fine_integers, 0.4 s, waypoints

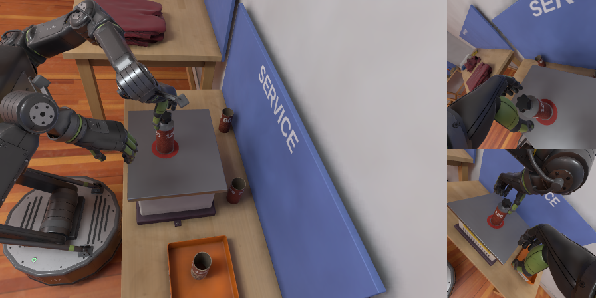R 371 -203 402, 1 4 -100, 93 37 2, 34, tips 15 22 124, 21 71 126, 4 72 126, -13 72 122, -27 73 109. L 489 -40 368, -1 1 -100, -43 -90 -1, 76, tips 13 -1 124, 21 -92 125, 4 -92 125, -13 -92 122, -27 -94 108. Base. Camera 506 -619 957, 19 60 -77, 98 -11 16
37139,-20326,40176,-17550,-25872,-547,3392,1472,2247,12431,2098,7121,12557,416,7158,12559,-1260,7154,12190,-2732,7336,10939,48894,-4038,36816,-30561,6854,152,7574,1345,-128,12368,2071,-9212,12517,436,-9192,12491,-1282,-9234,12154,-2747,-9381,10752,0,0,0

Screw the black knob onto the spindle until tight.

37095,-20125,40224,-17553,-25881,-543,3406,1542,2183,12505,2099,7117,12559,420,7147,12558,-1254,7172,12182,-2796,7285,10928,48969,-3940,36895,-30580,6876,93,7513,1390,-157,12369,2071,-9289,12566,437,-9188,12495,-1281,-9165,12157,-2805,-9328,10763,26,-6,-4
